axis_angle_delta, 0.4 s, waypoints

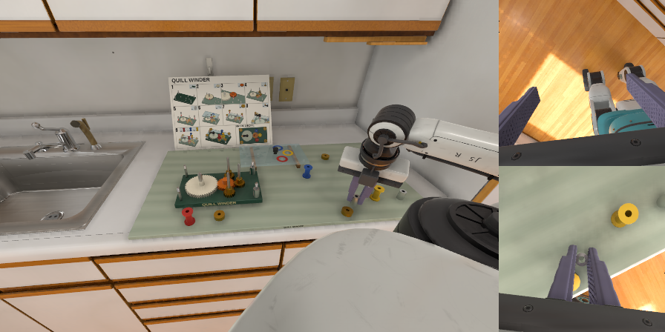R 152 -581 45, 5 -31 -95, -99 -16 0, 16. L 319 192 244, 0 0 -100, 0 -100 0, 128. Base. Head -51 35. Camera 125 -69 445, 51 -64 -57, -78 -62 0

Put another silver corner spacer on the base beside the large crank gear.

right position: 14.3 0.7 3.4; rotation: -0.29 -0.09 0.95 16.7; gripper: 0.0
left position: 0.0 0.0 0.0
